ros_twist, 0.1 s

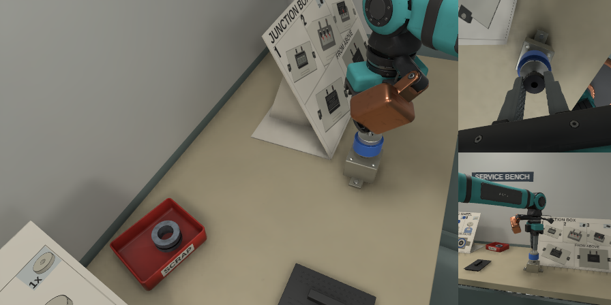R 406 -369 128, 0 0 -100, -93 -37 0, 26. Camera 470 150 566, 28 -65 -71, -95 -29 -11

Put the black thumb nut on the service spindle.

twist: {linear: {x: 0.001, y: 0.000, z: -0.029}, angular: {x: 0.00, y: 0.00, z: 0.00}}
gripper: {position: 0.016}
